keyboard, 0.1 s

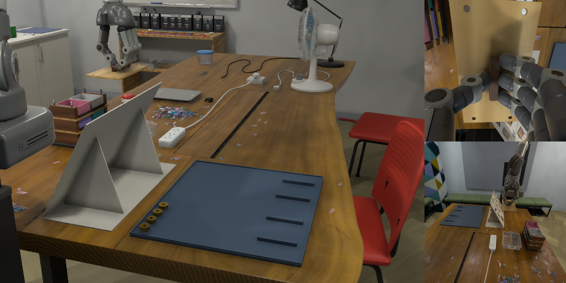R -289 299 1499, 4 100 -1, 94 -4 -33, 8, tips 0 -18 175, 30 14 178, 0 14 178, -30 14 178. Base. Camera 609, 0 35 94, 100 0 0

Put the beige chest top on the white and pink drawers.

> a16 f7 w17 x8
